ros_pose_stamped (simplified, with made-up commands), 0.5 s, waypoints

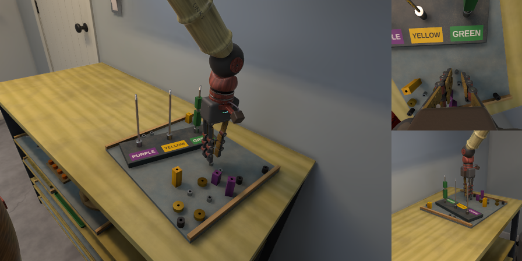R 628 -334 62, 0 0 -100, 87 -50 0, 23. Base. Camera 107 -547 496, 74 40 -54, 51 -85 8
pose: {position: {x: 0.6278, y: -0.3343, z: 0.0621}, orientation: {x: 0.867, y: 0.499, z: -0.001, w: 0.002}}
gripper: {position: 0.0234}
base: {forward: 0.0000, left: 0.0000, turn_left: 0.000}

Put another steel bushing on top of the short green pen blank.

pose: {position: {x: 0.6290, y: -0.3344, z: 0.0388}, orientation: {x: 0.864, y: 0.503, z: 0.003, w: -0.003}}
base: {forward: 0.0001, left: 0.0000, turn_left: 0.000}
